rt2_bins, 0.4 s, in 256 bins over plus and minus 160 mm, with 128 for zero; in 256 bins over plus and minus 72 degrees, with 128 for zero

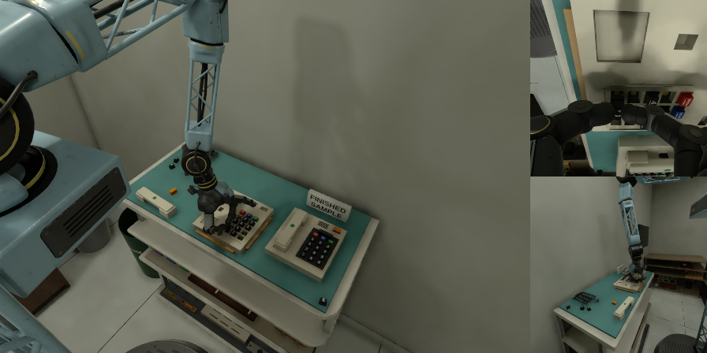R 482 -113 60, -1 -29 -96, 98 -18 5, 6, tips 0 -17 158, 30 116 164, 0 13 160, -30 116 164. Base. Camera -98 -452 896, 69 25 -68, 37 -93 3

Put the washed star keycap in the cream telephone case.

0 128 127 127 128 128 129 252 128 128 128 128 128 128 128 128 128 128 128 128 128 128 128
